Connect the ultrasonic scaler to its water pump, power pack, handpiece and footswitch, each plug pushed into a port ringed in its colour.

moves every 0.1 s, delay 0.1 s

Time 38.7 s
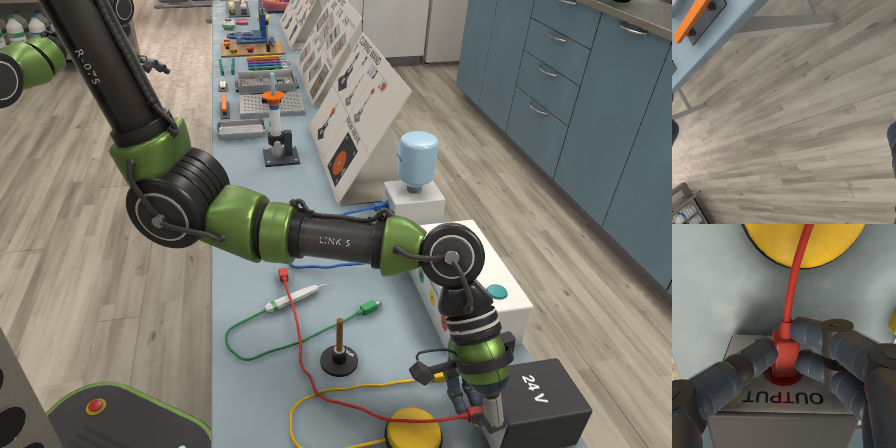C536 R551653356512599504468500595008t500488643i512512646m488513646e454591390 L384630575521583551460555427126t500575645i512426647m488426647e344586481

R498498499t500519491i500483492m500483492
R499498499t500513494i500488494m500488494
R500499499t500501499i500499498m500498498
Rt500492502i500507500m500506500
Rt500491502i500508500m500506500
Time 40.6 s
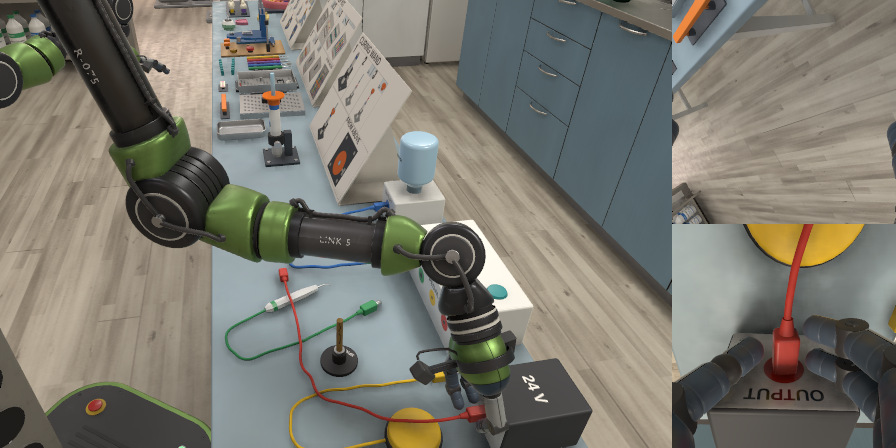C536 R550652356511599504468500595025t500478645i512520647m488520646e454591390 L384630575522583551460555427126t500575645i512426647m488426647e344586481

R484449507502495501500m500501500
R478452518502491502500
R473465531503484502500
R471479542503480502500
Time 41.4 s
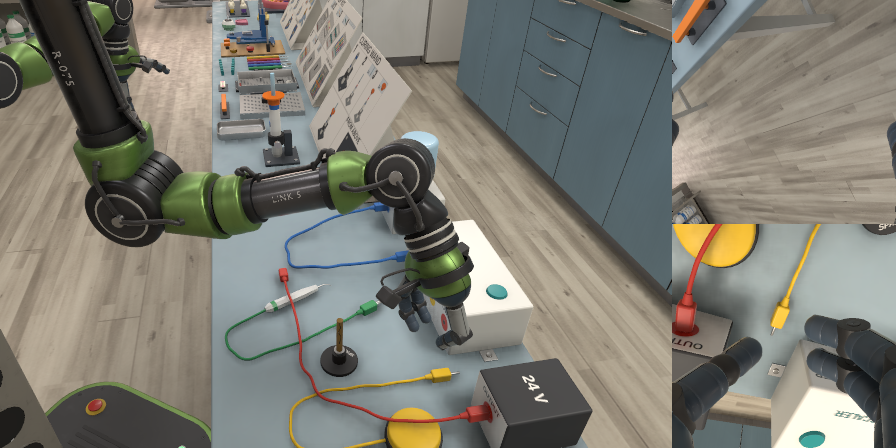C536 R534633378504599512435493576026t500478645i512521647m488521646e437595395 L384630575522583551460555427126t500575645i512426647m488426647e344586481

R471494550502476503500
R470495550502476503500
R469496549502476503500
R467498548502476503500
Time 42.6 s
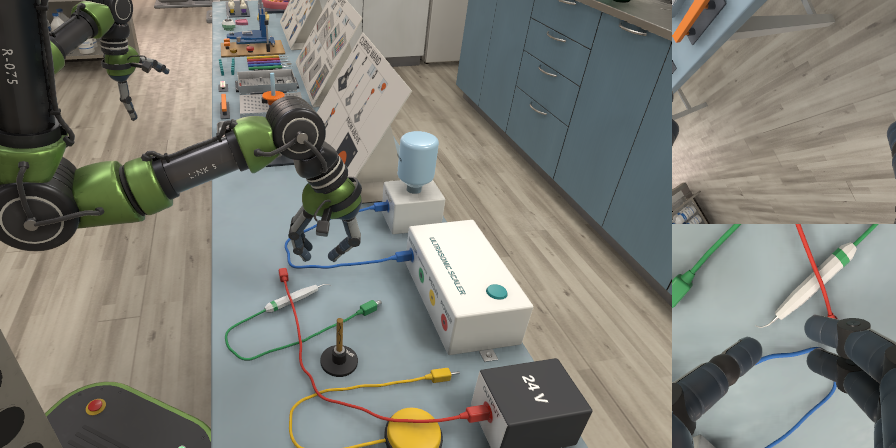C536 R494639424482598508402482500026t500478645i512521647m488521646e407592388 L384630575522583551460555427126t500575645i512426647m488426647e344586481

R460530532500479503500
R468536525500483503500
R480528515500490502500
R491515507
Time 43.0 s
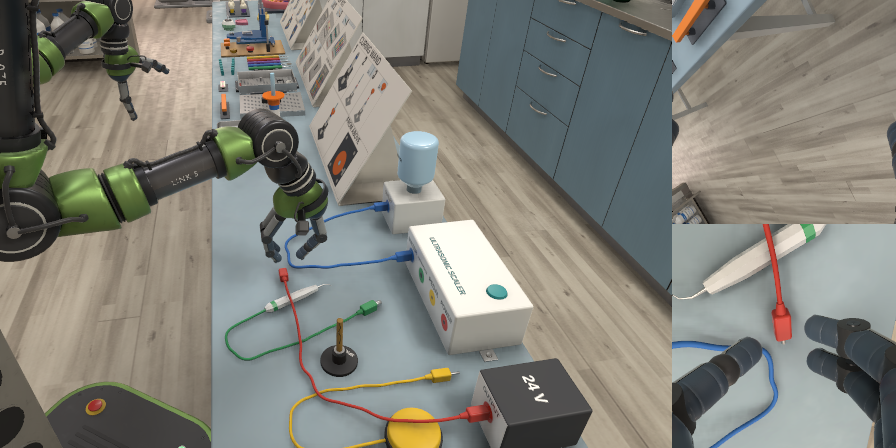C536 R482650433478597503405479479026t500478645i512521647m488521646e405591382 L384630575522583551460555427126t500575645i512426647m488426647e344586481

R497504502501499501500
hold
R500500499
hold
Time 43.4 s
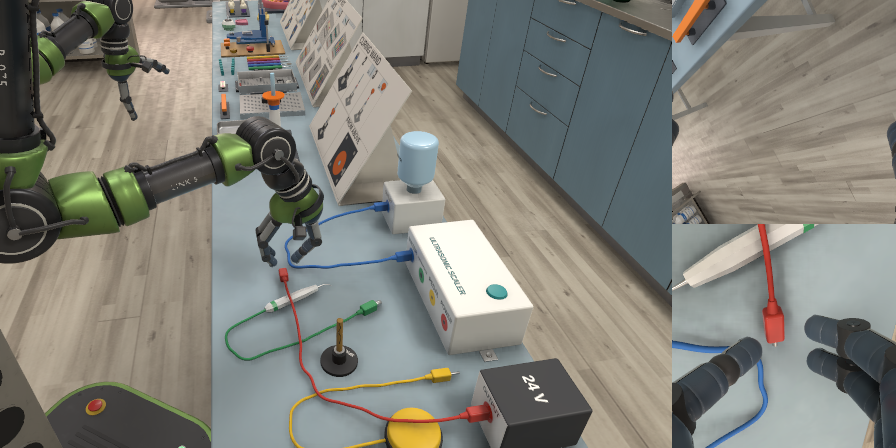C536 R482651434477597503405478477026t500478645i512521647m488521646e405591382 L384630575522583551460555427126t500575645i512426647m488426647e344586481

R500501500499500499500
R499508502495501496500
R499515504491502493500
R498522504491502492500
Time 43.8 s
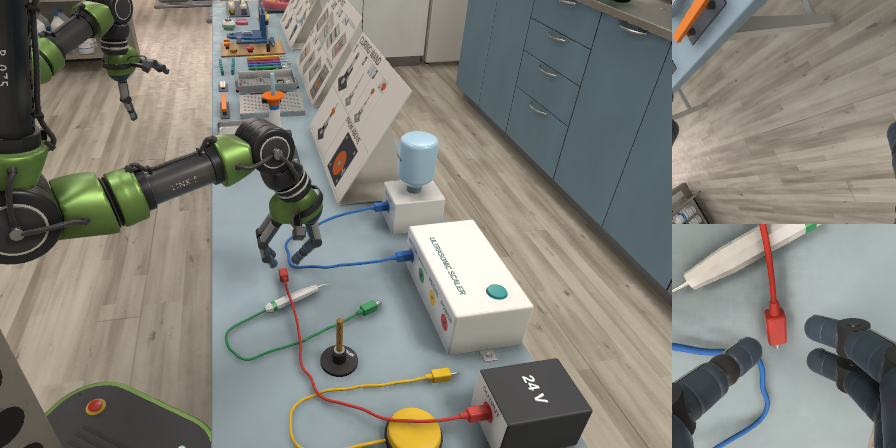C536 R482653435480598499404480479026t500478645i512521647m488521646e406591381 L384630575522583551460555427126t500575645i512426647m488426647e344586481

R498524503494502494500
R498522501
R499517500
R499510499
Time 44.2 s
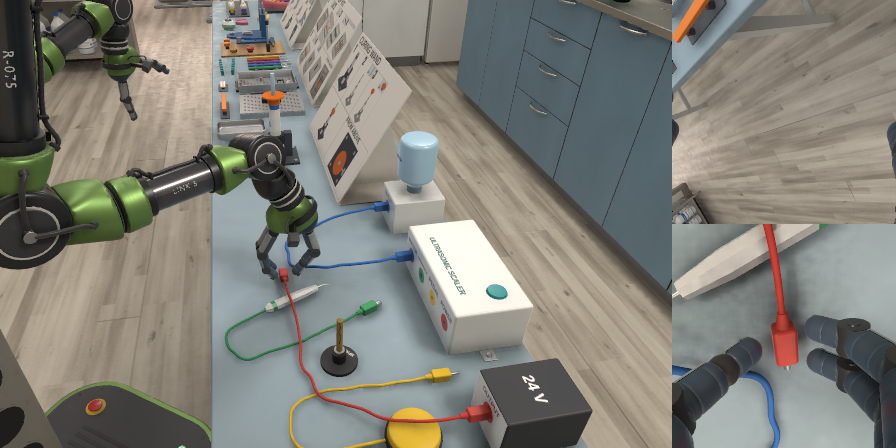C536 R481661436485599494403484482026t500478645i512521647m488521646e408591379 L384630575522583551460555427126t500575645i512426647m488426647e344586481

hold
hold
Rt500504500i500496500m500496500
Rt500505500i500495500
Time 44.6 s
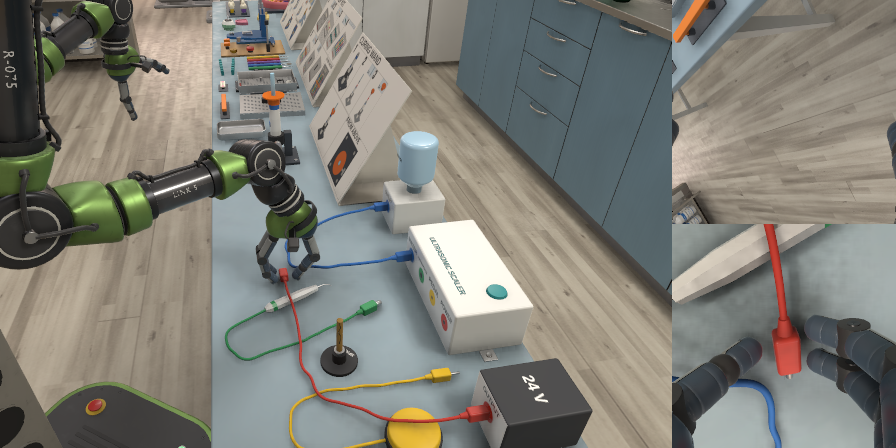C536 R481662435485599494403484482025t500478645i512521647m488521646e408591379 L384630575522583551460555427126t500575645i512426647m488426647e344586481

Rt500505500i500495500m500495500
Rt500505500i500495500m500495500
Rt500505500i500495500m500495500
Rt500505500i500495500m500495500
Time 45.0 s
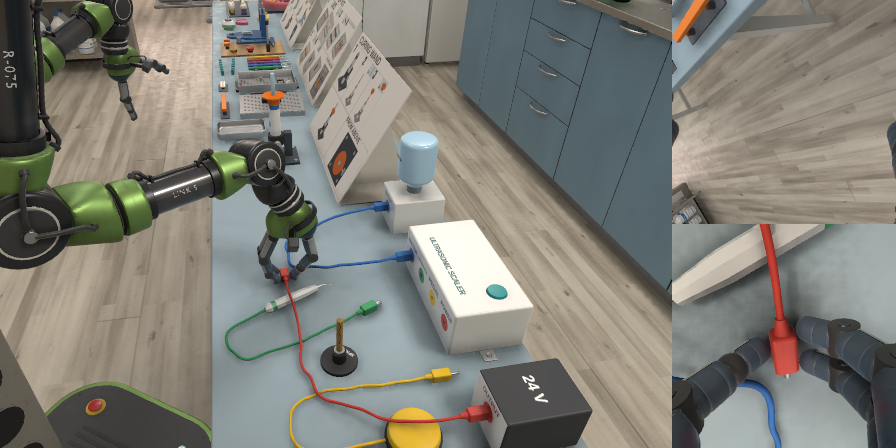C536 R481662435485599494403484482014t500484646i512515647m488516647e408591379 L384630575522583551460555427126t500575645i512426647m488426647e344586481

Rt500501500i500499500m500499500
Rt500511495i500491496m500492497
Rt500521489i500483492m500484493
Rt500528483i500478488m500478489
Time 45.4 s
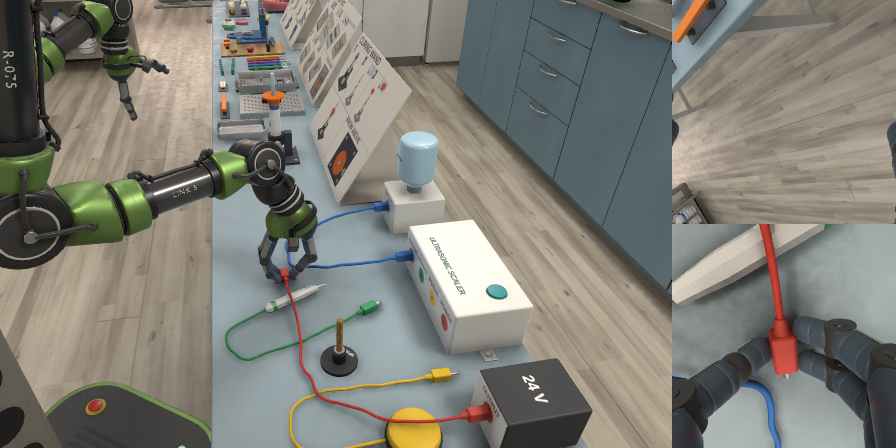C536 R481662435485599494403484482011t500486645i512514646m488514646e408591379 L384630575522583551460555427126t500575645i512426647m488426647e344586481

Rt500526485i500478490
Ri500477489m500478489
Rt500525486
hold
hold
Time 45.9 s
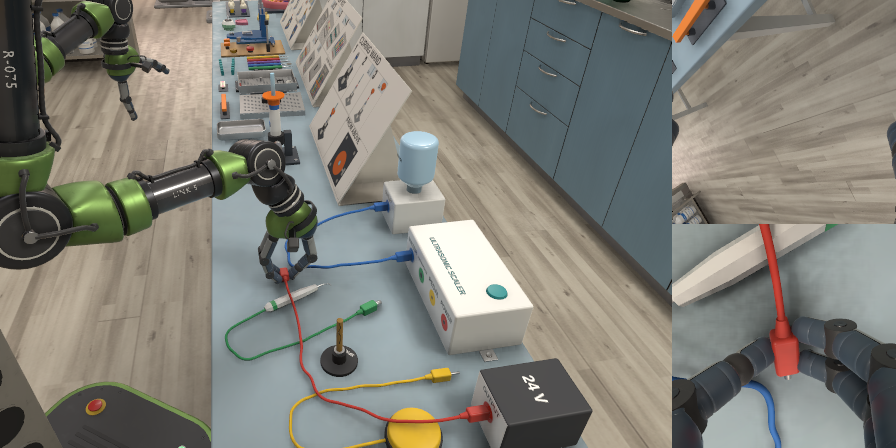C536 R481662435485599494403484482009t500487644i512514646m488514646e408591379 L384630575522583551460555427126t500575645i512426647m488426647e344586481

hold
hold
R500500499
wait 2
R500500499
Rt500522489i500480491m500481491
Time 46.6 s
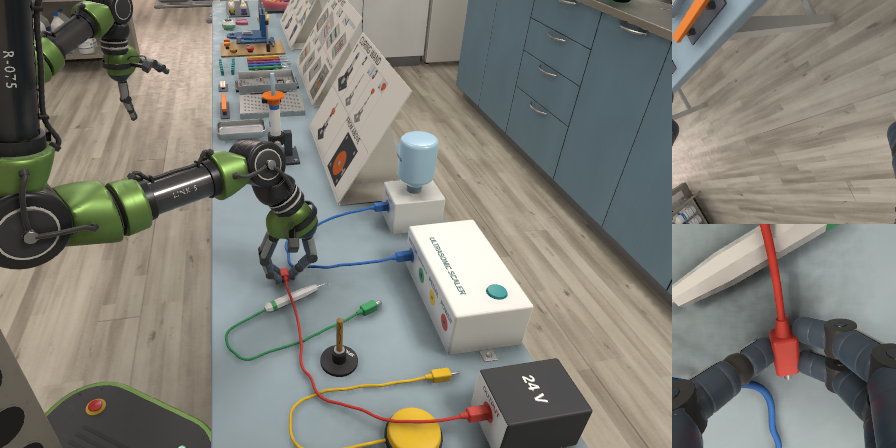C536 R481662435485599494403484482009t500487644i512514646m488514646e408591379 L384630575522583551460555427126t500575645i512426647m488426647e344586481

Rt500509496i500491497m500492497
Rt500499500i500501500m500501500
Rt500498500i500502500m500502500
Rt500498500i500503500m500503500
Rt500498500i500502500
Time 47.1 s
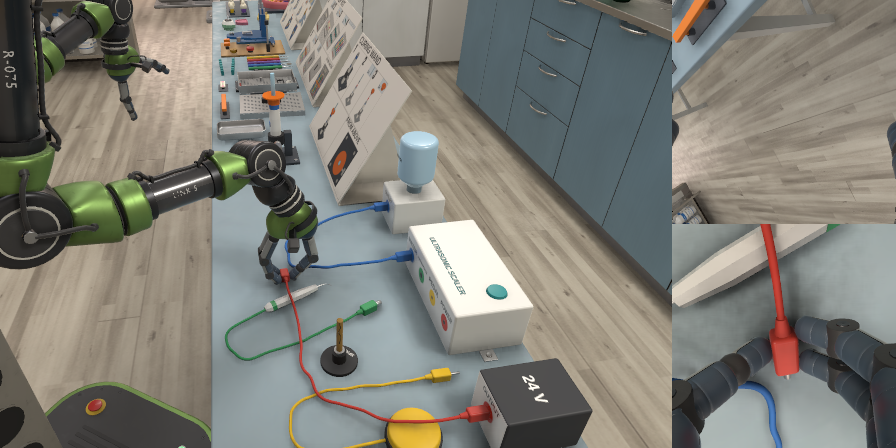C536 R481662435485599494403484482015t500484644i512516646m488517646e408591379 L384630575522583551460555427126t500575645i512426647m488426647e344586481

hold
Ri500502500
Rt500498500m500501500
R500499498t500498501
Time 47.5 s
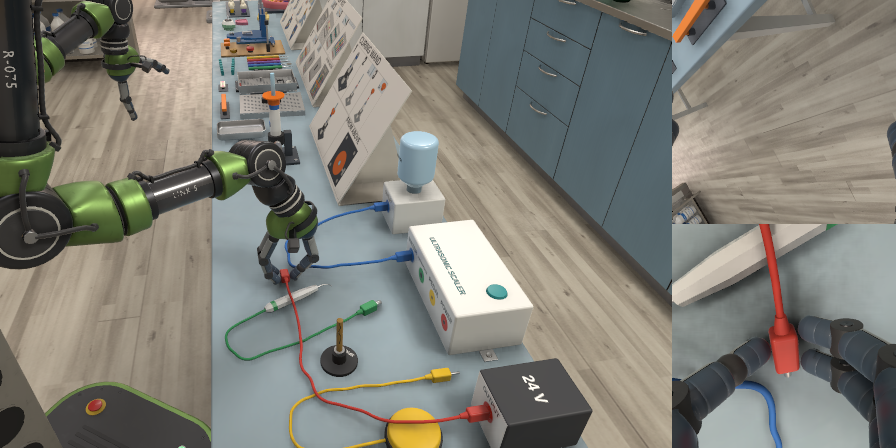C536 R481662435485599494403484482018t500483645i512518647m488518646e408591379 L384630575522583551460555427126t500575645i512426647m488426647e344586481

R500498497t500500501i500498500m500498500
R500498497t500503501i500495500m500496500
Rt500504500
Rt500505500i500495500m500496500
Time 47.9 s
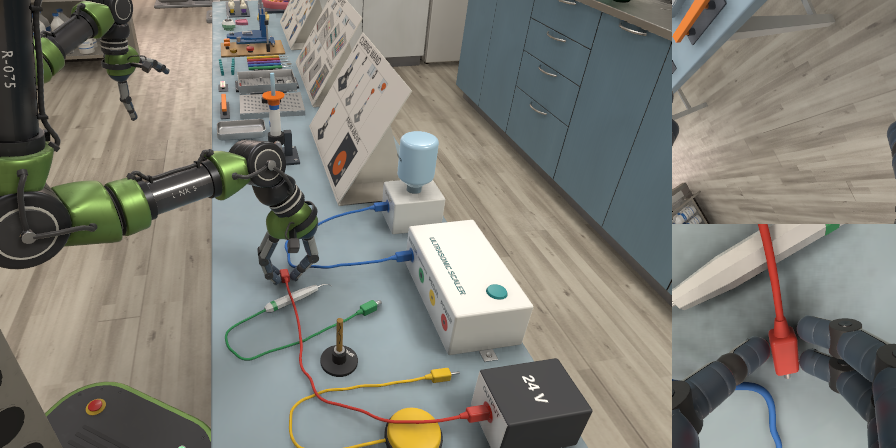C536 R482662435485599494403484482015t500483646i512515647m488516646e408591379 L384630575522583551460555427126t500575645i512426647m488426647e344586481

Rt500501500i500495500m500498500
Rt500509497i500493498m500494498
Rt500519491i500486494m500486494
Rt500529484i500479489m500478490
